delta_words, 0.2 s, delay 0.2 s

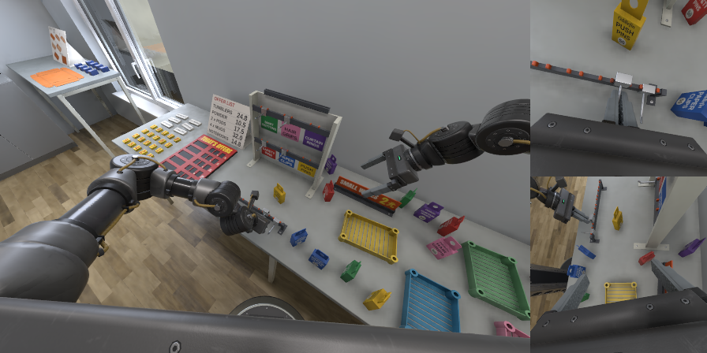R 317 423 357, -54 82 18, 31 0 95, 110. L -13 637 333, 33 82 47, 82 0 -57, 4. Base. Camera 692, 0 76 65, 100 0 0

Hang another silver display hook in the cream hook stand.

R right 0 tipaway 0 L right 39 up 75 away 40 tipaway 0 close 4 B500500500
